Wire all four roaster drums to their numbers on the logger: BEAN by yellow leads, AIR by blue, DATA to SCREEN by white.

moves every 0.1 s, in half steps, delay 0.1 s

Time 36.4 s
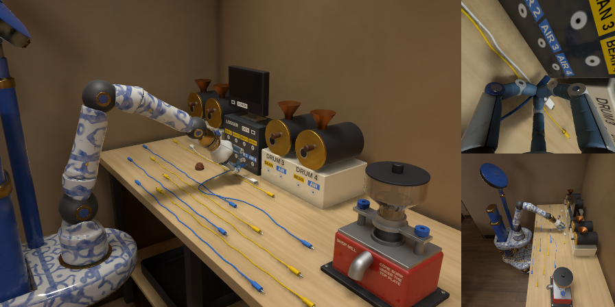C520 R507637601557572539576470443001t500490633i505502631m492506634e406557540

R514500508
R514506503
R512506503
R508506501
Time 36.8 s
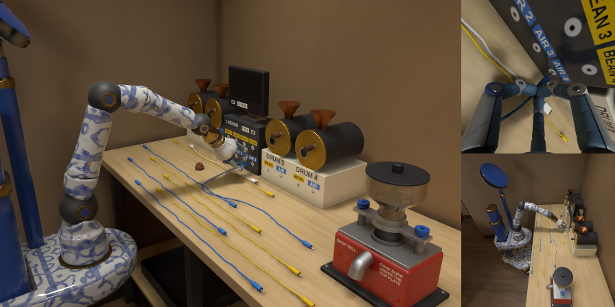C520 R510637603556574537577471443001t500490633i505502631m492506634e409559543

R506506500
R508504501
R507500505
R505496504
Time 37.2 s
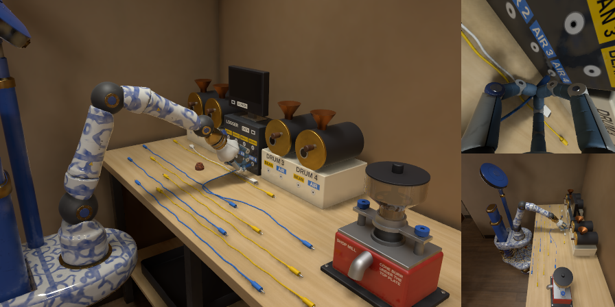C520 R512638603556574537577471443001t500490633i505502631m492505634e411559544

R503496503t500507495i494497496m509494493
R503498503t500508495i493497496m510494492
Rt500508494i492496495m511493491
Rt500509494i492496494
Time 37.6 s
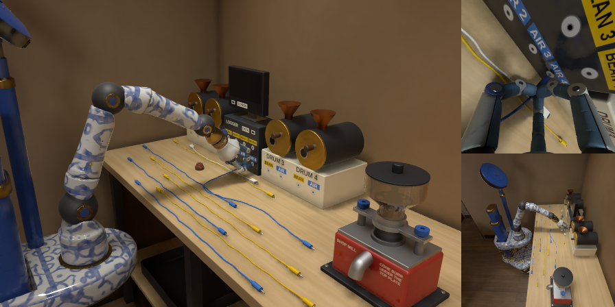C520 R513638604556574537577471443001t500490633i505502631m492505634e411560545

Rt500508495i493497495m510493492
Rt500507495i495497496m509494493
hold
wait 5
R504500502t500508495i493496495m510493492
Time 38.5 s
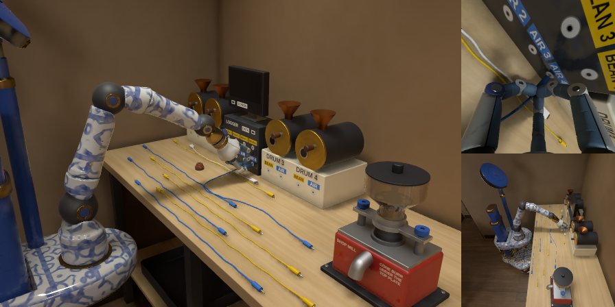C520 R513638604556574537577470443001t500490633i505502631m492505634e411560545

R508500506t500510492i490495492m513491488
R510498506t500511492i489494491m515491487
R512500507t500513490i487493489m517490485
R514500508t500514489i486492488m518489483
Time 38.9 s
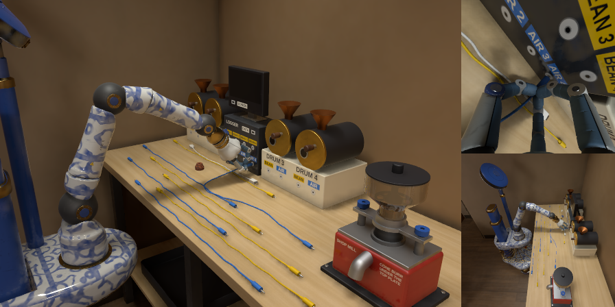C520 R513638604556574537577471443000t500490633i504502630m492505634e412560545

R515500511t500515489m519489483
hold
Ri486492488
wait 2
R504500502
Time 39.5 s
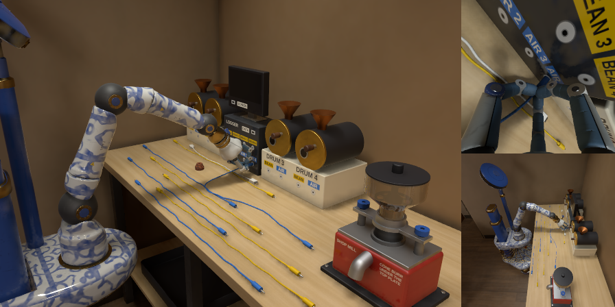C520 R514638605556574537577471443000t500490633i504502630m491505634e413560546

R497500497
Rt500510492i491495492m513492488
Rt500500496i502501498m502498494
Rt500493499i510506502m494503498
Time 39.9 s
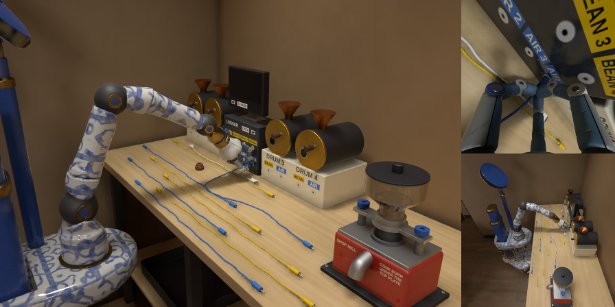C520 R514638605556574537577470443000t500490634i504502631m492505634e412560546

Rt500492499i511507502m493504499
Rt500493501i509506503
Rt500497500m496502501
hold
